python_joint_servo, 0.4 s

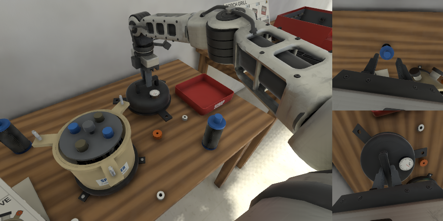R joints 92 20 -106 40 -77 81 -78, 613 -229 138, 0 0 -100, -99 -13 0, 18. L joints 97 26 -104 45 101 -78 13, 639 257 199, 16 -2 -99, -10 -99 0, 48. Torso joints 372. Base. Camera 112 -40 508, 62 -34 -71, -48 -88 0
right.servo_j([1.597, 0.344, -1.856, 0.698, -1.338, 1.414, -1.368])
right.gripper.move(0.018)
left.servo_j([1.701, 0.447, -1.823, 0.791, 1.755, -1.353, 0.227])
left.gripper.move(0.048)
torso.move(0.372)
base.move(0.000, 0.000, 0.000)

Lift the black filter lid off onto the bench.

right.servo_j([1.511, 0.324, -1.861, 0.653, -1.355, 1.340, -1.389])
right.gripper.move(0.000)
left.servo_j([1.697, 0.449, -1.824, 0.794, 1.749, -1.344, 0.230])
